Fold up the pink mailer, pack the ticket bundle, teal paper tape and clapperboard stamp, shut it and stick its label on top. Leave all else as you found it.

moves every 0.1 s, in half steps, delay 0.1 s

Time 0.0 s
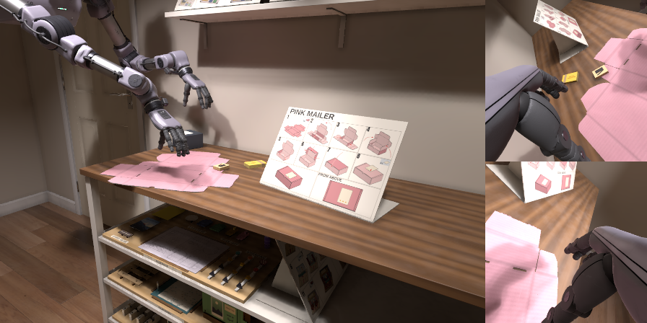C516 R441569520500600500583500445096t515488623i526605624m505606625r484606622l460602603e350476528 L447543618500600500417500555096t515512623i526395624m505394625r484394622l460398603e360497678

hold
R501500498
R503502486497502495500
R504506468492504487500
R504508449488504479500
R504508432484504473500
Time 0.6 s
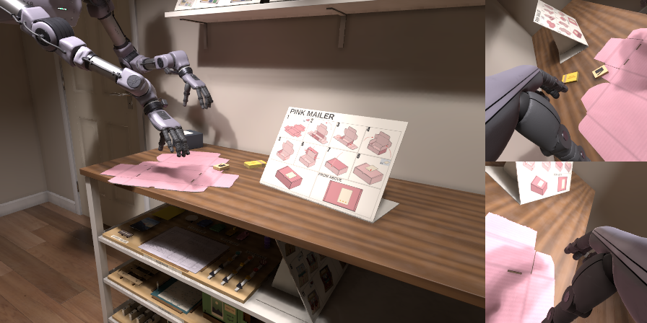C516 R442569516505600497582495444096t515488623i526605624m505606625r484606622l460602603e348478528 L447543618500600500417500555096t515512623i526395624m505394625r484394622l460398603e360497678

R500508418482504467500
R494504411479500461500
R476502412476494458500
R462500418475486460500
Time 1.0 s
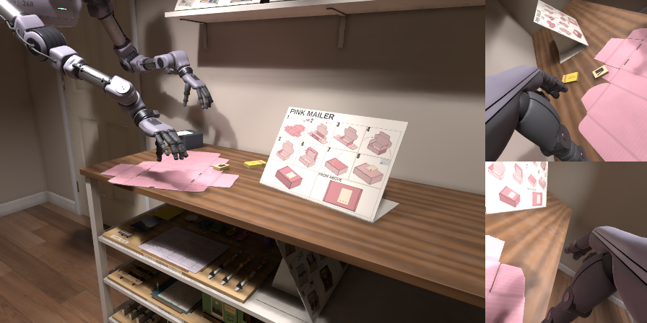C516 R443570499528595484577468445096t515488623i526605624m505606625r484606622l460602603e341487526 L447543618500600500417500555096t515512623i526395624m505394625r484394622l460398603e361497678

R443498418476476465500
R423494413480468470500e403564482
R401494412488462479500e397556474
R384498424496460494500
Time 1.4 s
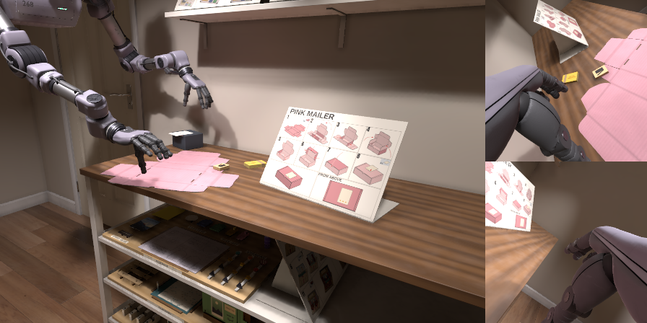C516 R432570481554581477573441464096t515488623i526605624m505606625r484606622l460602603e324500524 L447543618500600500417500555096t515512623i526395624m505394625r484394622l460398603e361497678

R366506434499460510500
R355514448503464524500
R353516453505472535500
R356516457507480542500
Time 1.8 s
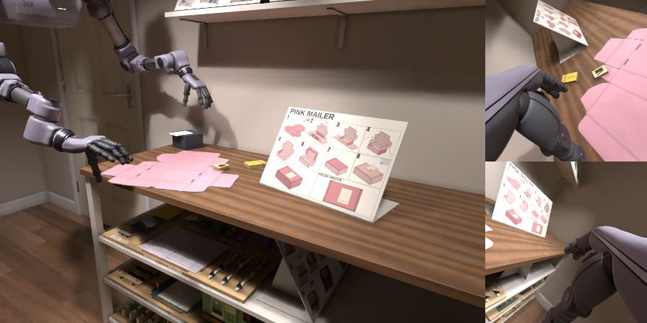C516 R405571467554584492583445488096t515488623i526605624m505606625r484606622l460602603e301509517 L447543618500600500417500555096t515512623i526395624m505394625r484394622l460398603e361497678

R363512461506488546500
R379506464503496543500
R401502469501500536500
R423498477501502528500
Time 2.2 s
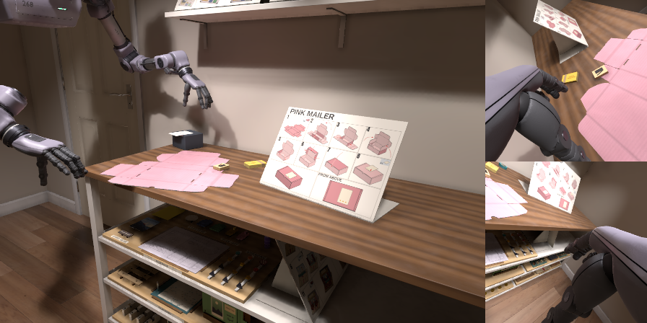C516 R372574458522598499597478495096t515488623i526605624m505606625r484606622l460602603e281510512 L447543618500600500417500555096t515512623i526395624m505394625r484394622l460398603e361497678

R451496484500504519500
R477498492499502510500
R496500499
hold
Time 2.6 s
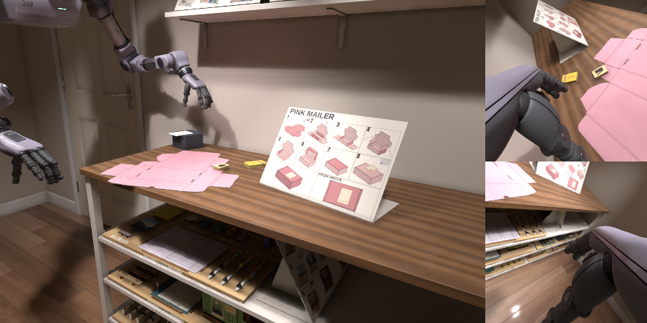C516 R362574455511599499599489494096t515488623i526605624m505606625r484606622l460602603e278510511 L447543618500600500417500555096t515512623i526395624m505394625r484394622l460398603e361497678

hold
hold
B503498503
B509495509
B518490518
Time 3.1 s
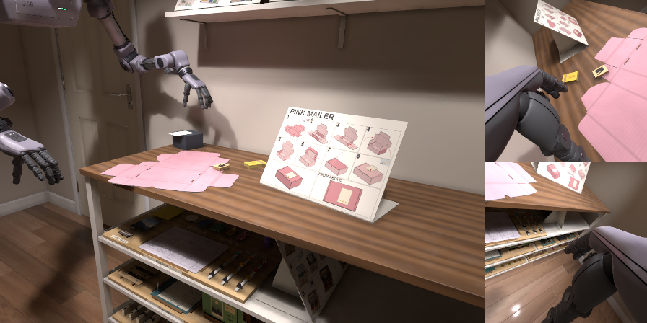C516 R363574455510599499599490494096t515488623i526605624m505606625r484606622l460602603e279510510 L447543618500600500416500555096t515512623i526395624m505394625r484394622l460398603e360497678

B528484527
B537479536
B545475543
B551473549
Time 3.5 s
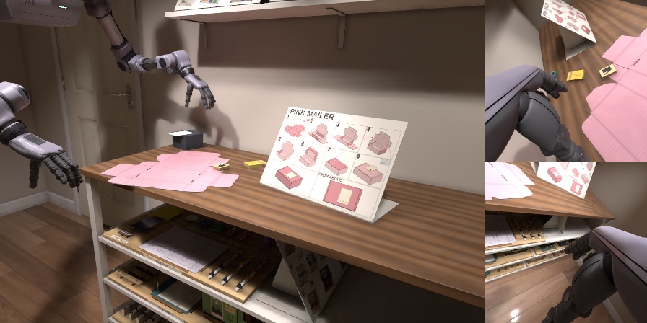C516 R382574448510599500599490503096t515488623i526605624m505606625r484606622l460602603e290510498 L451543617500600500412500547096t515512623i526395624m505394625r484394622l460398603e359497671

B555471553
B558469556
B560468558
B561468558
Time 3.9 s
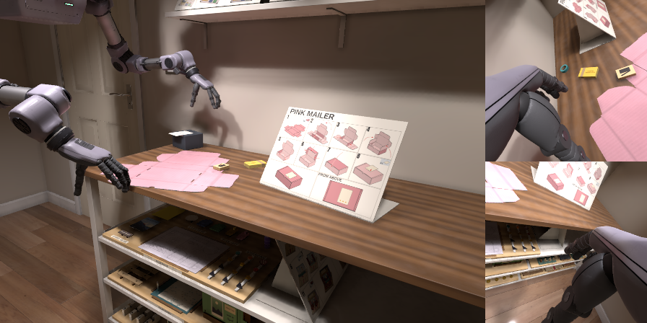C516 R423574438510599502597490521096t515488623i526605624m505606625r484606622l460602603e326510469 L459543617500600500405500530096t515512623i526395624m505394625r484394622l460398603e360497652

B558470555
B553472552
B548474547
B543477542
